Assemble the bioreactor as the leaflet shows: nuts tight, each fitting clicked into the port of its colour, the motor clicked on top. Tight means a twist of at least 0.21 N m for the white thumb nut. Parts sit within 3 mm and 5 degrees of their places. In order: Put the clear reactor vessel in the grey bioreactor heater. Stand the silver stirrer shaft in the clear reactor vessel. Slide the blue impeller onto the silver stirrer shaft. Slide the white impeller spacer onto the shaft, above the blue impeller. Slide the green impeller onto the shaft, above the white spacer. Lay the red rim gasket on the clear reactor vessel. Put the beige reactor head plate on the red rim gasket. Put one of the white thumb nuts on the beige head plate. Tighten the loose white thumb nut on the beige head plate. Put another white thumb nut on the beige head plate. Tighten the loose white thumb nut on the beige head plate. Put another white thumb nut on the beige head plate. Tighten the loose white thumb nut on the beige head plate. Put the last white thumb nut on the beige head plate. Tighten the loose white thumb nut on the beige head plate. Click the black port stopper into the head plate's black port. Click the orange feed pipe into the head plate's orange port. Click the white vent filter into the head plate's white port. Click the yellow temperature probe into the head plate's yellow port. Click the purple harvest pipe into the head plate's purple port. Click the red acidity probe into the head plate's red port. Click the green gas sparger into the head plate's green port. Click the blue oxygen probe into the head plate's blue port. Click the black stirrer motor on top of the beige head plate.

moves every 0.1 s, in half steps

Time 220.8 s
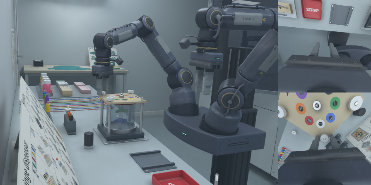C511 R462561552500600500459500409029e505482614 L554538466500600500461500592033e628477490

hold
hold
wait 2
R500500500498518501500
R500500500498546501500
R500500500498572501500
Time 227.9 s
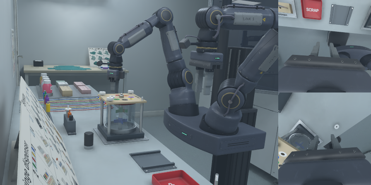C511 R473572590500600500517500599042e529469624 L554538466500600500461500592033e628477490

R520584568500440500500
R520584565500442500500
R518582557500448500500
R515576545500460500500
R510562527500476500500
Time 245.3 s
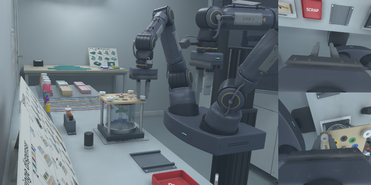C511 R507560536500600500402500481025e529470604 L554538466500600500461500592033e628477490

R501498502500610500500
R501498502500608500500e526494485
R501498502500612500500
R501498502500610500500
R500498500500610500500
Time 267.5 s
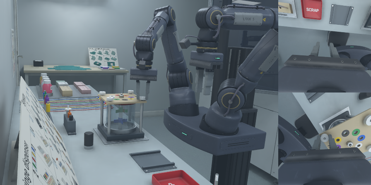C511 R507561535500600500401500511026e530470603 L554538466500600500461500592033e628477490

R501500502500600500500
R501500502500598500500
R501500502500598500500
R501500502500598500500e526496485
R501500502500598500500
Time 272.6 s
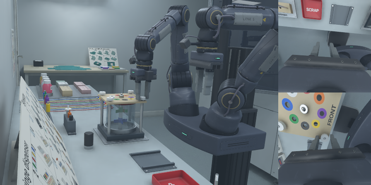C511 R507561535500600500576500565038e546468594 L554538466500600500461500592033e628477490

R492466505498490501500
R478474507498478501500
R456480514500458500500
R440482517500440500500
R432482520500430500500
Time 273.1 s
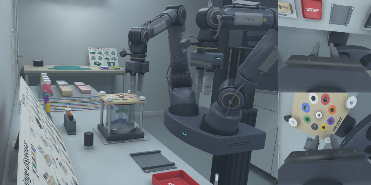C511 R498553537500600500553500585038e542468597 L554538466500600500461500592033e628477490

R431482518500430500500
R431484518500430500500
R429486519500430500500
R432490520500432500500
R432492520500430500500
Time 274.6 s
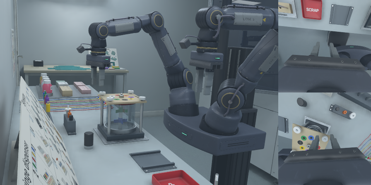C511 R457550547500600500426500567038e516477598 L554538466500600500461500592033e628477490

B509498500
B523494499
B537489499
B546487499
B548487499
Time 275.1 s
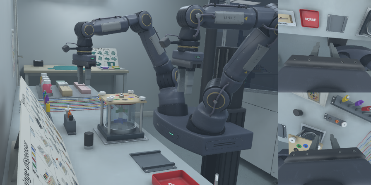C511 R439551545500600499426500567038e501478596 L535538464500600500461500592033e613477488

B543489499
B531492500
B516495500
hold
hold
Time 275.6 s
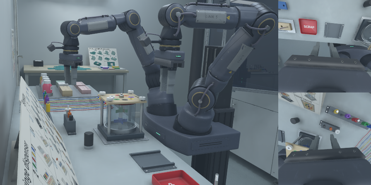C511 R428550544500600499426500567038e487477595 L524538463500600500461500592033e600477486

hold
hold
hold
hold
hold
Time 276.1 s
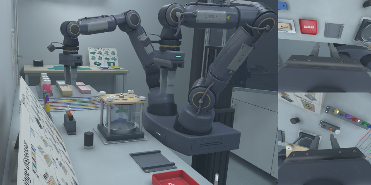C511 R428550544500600500426500567038e487477594 L524538462500600500461500592033e599477486

R501514502500500500492
R501532502
R502544503
R504546502
R503548501
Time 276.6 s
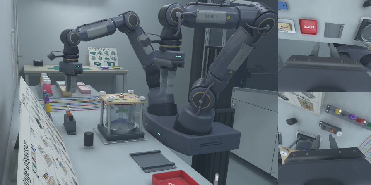C511 R429560544500600500426500567030e486479593 L524538462500600500461500592033e599477486

R503546501
R502548503
R502546503
R501546502
R503546501
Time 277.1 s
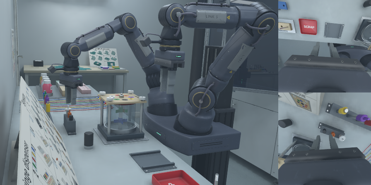C511 R429574544500600500426500567030e482481591 L524538462500600500461500592033e599477486

R503546501
R504546502
R502548503
R501546502
R501540502
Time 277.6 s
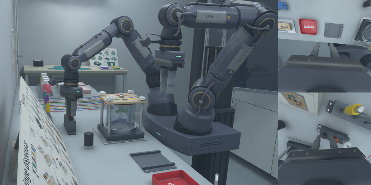C511 R429586544500600500426500567030e479485588 L524538462500600500461500592033e599477486

R501532502
R501516502
hold
hold
R502498503500500500470
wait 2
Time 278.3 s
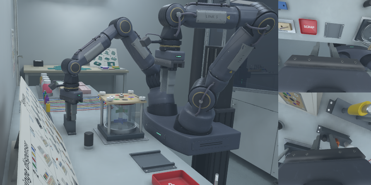C511 R429590544500600500426500567030e477487587 L524538462500600500461500592033e599477486

hold
hold
hold
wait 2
R503484501
R504464500
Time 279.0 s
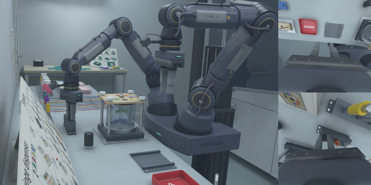C511 R429589544500600500426500567016e478486587 L524538462500600500461500592033e599477486

R516442499
R532426498
R544416495
R552408493
R561410492
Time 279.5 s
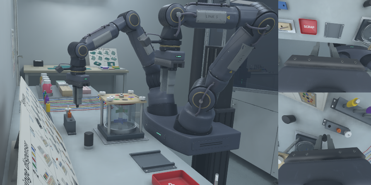C511 R438569542500600499426500567016e488477593 L525538462500600500461500592033e599477486

R570418491
R581436489
R594450487
R601468487
R603482486
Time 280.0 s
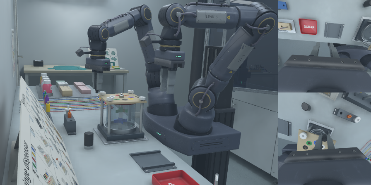C511 R461553539500600500426500567016e501469601 L525538462500600500461500592033e599477486

R606492484
R605498485
R592502488
R577506491
R549510495
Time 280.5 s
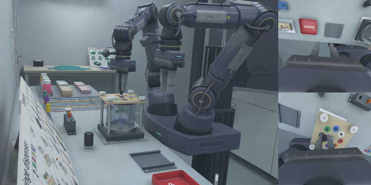C511 R486553535500600500426500567016e509467605 L525538462500600500461500592033e599477486

R521512499
R507510500
hold
hold
hold
R499500503
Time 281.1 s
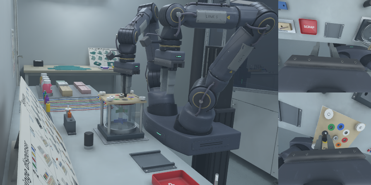C511 R489555534500600500426500567016e510467604 L525538462500600500461500592033e599477486

R499504503
R500510504
R500510504
R499510503
R501510502
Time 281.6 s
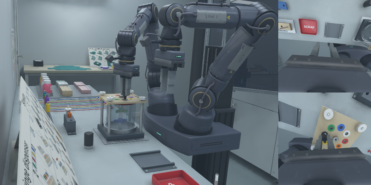C511 R489558534500600500426500567016e509467603 L525538462500600500461500592033e599477486

R501510502
R501510502
R501510502
R502510503
R502510503
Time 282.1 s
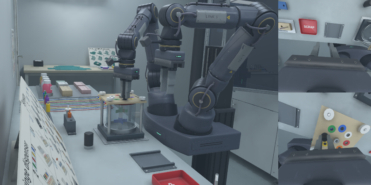C511 R489561534500600500426500567016e509467602 L524538462500600500461500592033e599477486

R501508502
R501506502
hold
hold
R501502502
R501500502
R501498502
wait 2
R501498502500500500515
R501498502500500500510
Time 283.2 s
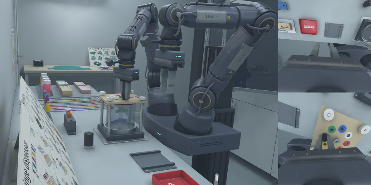C511 R489561534500600500426500567016e509467601 L525538462500600500461500592033e599477486

hold
hold
hold
hold
hold
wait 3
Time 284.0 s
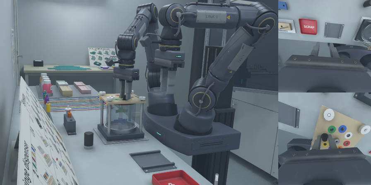C511 R489561534500600500426500567026e509467601 L525538462500600500461500592033e599477486

R502480503500500500505
R499460503
R488454508500496500500
R470458512500492500500
R440468522500486500500e493500512
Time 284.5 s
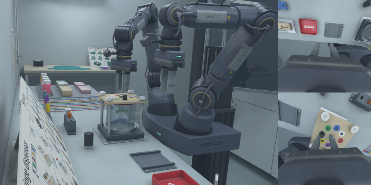C511 R486552535500600500424500565031e509467605 L525538462500600500461500592033e599477486

R412478530500480500500
R400488533500476500500
R397496535501476502500
R397504535499476503500
R398514534500474500500
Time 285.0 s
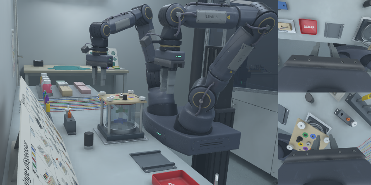C511 R457550544500600500411500546031e502469606 L524538462500600500461500592033e599477486

R403524531500474500500
R405536533501472502500
R414552529499474503500
R422566526498474501500
R436576522498476501500
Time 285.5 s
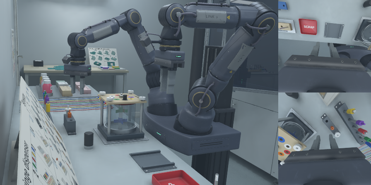C511 R433564552501600500402501522031e488476601 L524538462500600500461500592033e599477486

R444584520499480503500
R462580515501486502500
R478574510500490500500
R491560504
R498554501
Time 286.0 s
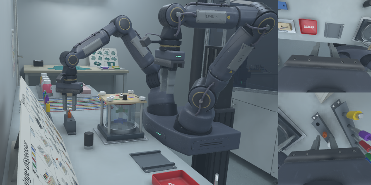C511 R425583554501600500401501512031e477484597 L524538462500600500461500592033e599477486

R503542501499500503500
R501532502
R501516502
hold
hold
hold
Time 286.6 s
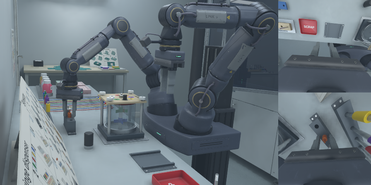C511 R425590554500600500401500512031e474486595 L524538462500600500461500592033e599477486

R501498502500500500470
hold
R501500502
hold
hold
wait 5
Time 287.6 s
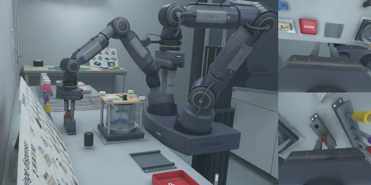C511 R425590554500600500401500512016e474486595 L524538462500600500461500592033e599477486

R501480502
R501462502
R503450501
R503444501
R506436501
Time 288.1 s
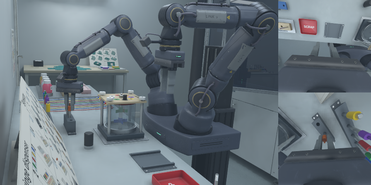C511 R425580554500600500401500512016e478483598 L524538462500600500461500592033e599477486

R511428502500502500500
R525418503500506500500
R540410503500508500500
R552406503500508500500
R557408504499510498500
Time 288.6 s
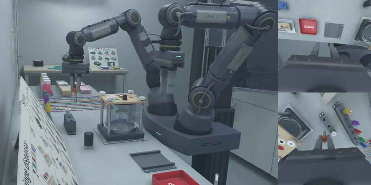C511 R433558554499600500402499517016e489475605 L524538462500600500461500592033e599477486

R567418505501510497500
R579428504502510499500
R588444503500510500500
R596458502500512500500
R605474504501512497500
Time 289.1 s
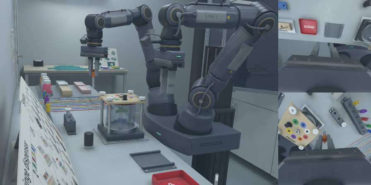C511 R454540555499600500404499527016e503468615 L524538462500600500461500592033e599477486

R608486505501510497500
R606498503500510500500
R609504504500510500500
R596514505499508498500
R579522504499506498500
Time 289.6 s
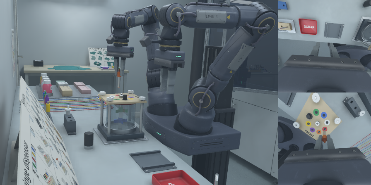C511 R482540555499600500407499536016e513467626 L525538462500600500461500592033e599477486

R547526503
R520526501
R507516500
R503506501500502500500
R501500502
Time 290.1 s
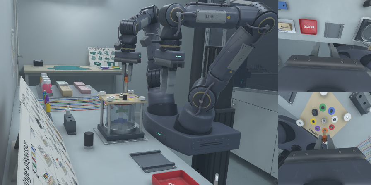C511 R489545555500600500407500537016e513467627 L524538462500600500461500592033e599477486

R499498503500500500500
hold
R501500502
R501504502
R498506501
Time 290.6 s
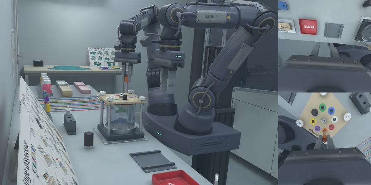C511 R489546555500600500407500538016e513467627 L525538462500600500461500592033e599477486

R498508501
R501508502
R501508502
R501508502
R501510502
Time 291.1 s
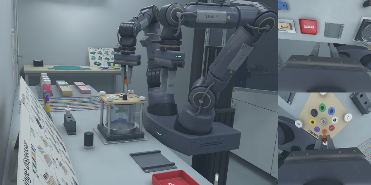C511 R488548555500600500407500538016e513467626 L525538462500600500461500592033e599477486

R501510502
R501508502
R501506502
hold
hold
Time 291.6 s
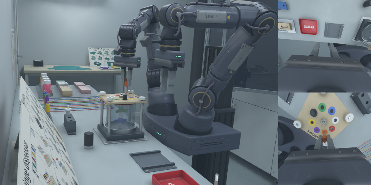C511 R488550555500600500407500538016e512467626 L525538462500600500461500592033e599477486

hold
R501514502
R501530502
R501542502
R501544502
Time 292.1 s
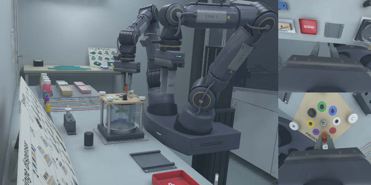C511 R488558555500600500407500538016e511467624 L525538462500600500461500592033e599477486

R502532503
R502520503
R501512502
R501508502
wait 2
R501504502
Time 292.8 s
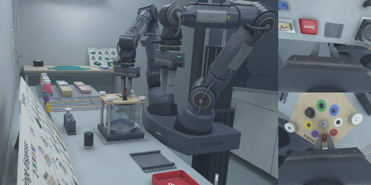C511 R488561555500600500407500538016e510467621 L525538463500600500461500592033e599477486

R501502502
R501498502
R501496502
hold
hold
R501498502
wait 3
R501500502500500500515
R501500502500500500510
hold
hold
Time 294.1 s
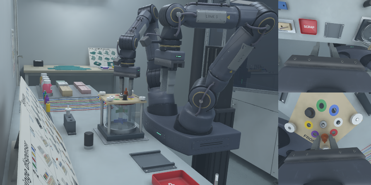C511 R488561555500600500407500538031e510467621 L525538462500600500461500592033e599477486

hold
hold
hold
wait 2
R501478502
R499458503
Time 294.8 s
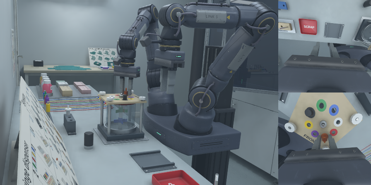C511 R488561555500600500407500538026e511467622 L525538462500600500461500592033e599477486

R499444503
R495442503500502500500
R472450504500506500500
R446466508500512500500
R420482513500520500500
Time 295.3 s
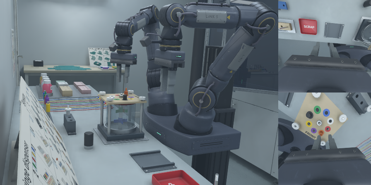C511 R482547556500600500409500542026e512467626 L525538462500600500461500592033e599477486

R405498516500522500500
R403516515500524500500
R406528513500524500500
R410538512500524500500
R410544515501524502500
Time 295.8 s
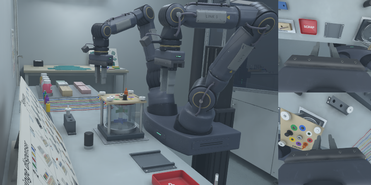C511 R456551560501600500421501561026e503468617 L524538462500600500461500592033e599477486

R412546514499524503500
R413548513498524501500
R416550513498524501500
R414552515501524502500
R424548511501522502500
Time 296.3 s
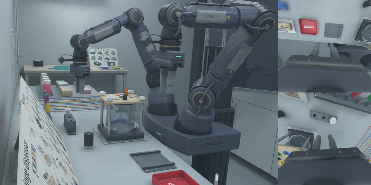C511 R432565563501600500437500577026e489475606 L524538462500600500461500592033e599477486

R433542510498518501500
R452530510498514501500
R469520508499510503500
R488508503
hold
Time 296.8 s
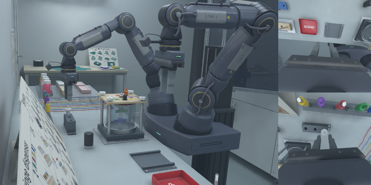C511 R420573565500600500446500584026e481480602 L524538462500600500461500592033e599477486

hold
hold
hold
R501508502500500500517
R501516502
R502522499
